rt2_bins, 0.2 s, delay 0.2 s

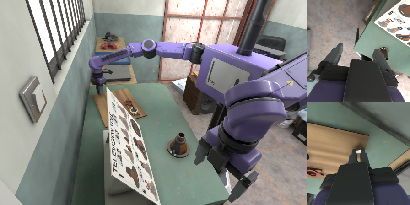R 573 -579 27, 0 0 -100, 31 -95 0, 14. L 550 300 281, 0 0 -100, 0 -100 0, 94. Base. Camera 813 385 638, -48 -66 -58, -84 54 7

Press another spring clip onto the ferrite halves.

0 127 131 141 128 128 132 255 128 128 128 128 128 128 0 128 128 128
